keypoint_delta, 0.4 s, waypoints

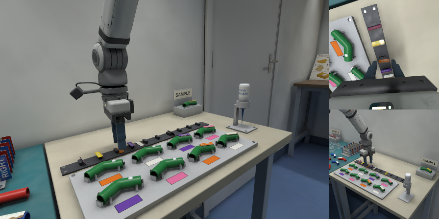R -133 202 457, 0 100 -1, -47 0 88, 41. Camera 235, -1 25 97, 100 4 0

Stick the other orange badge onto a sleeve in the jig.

R501517500
